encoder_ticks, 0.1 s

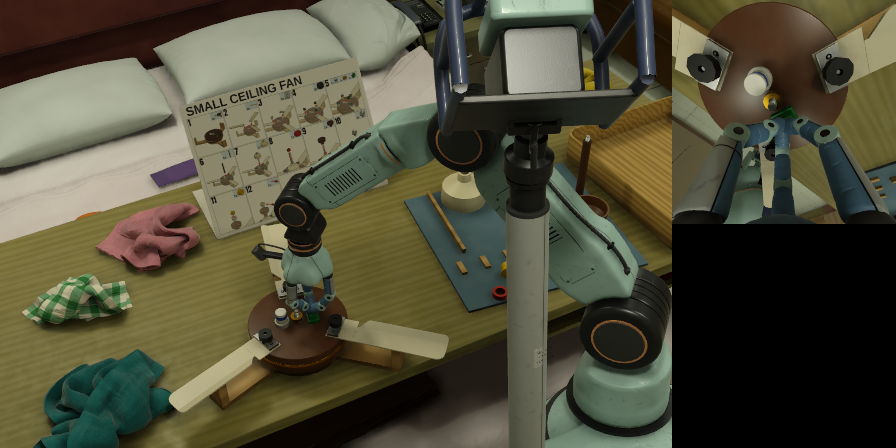R joints -41 33 93 -7 47 116, 391 351 100, 1 1 -100, 33 -94 -1, 0, tips 0 -6 144, 3 4 145, -7 1 145. Torso joints 266. Base. Camera -707 728 1290, 70 -28 -65, -42 -91 -6
1584,2421,3111,1965,2585,3367,0,0,-6,144,3,4,145,-7,1,145,266,0,0,2048

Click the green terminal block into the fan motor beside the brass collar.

1586,2444,3110,1962,2571,3369,35,0,8,135,-13,-7,129,12,-8,129,265,0,0,2048
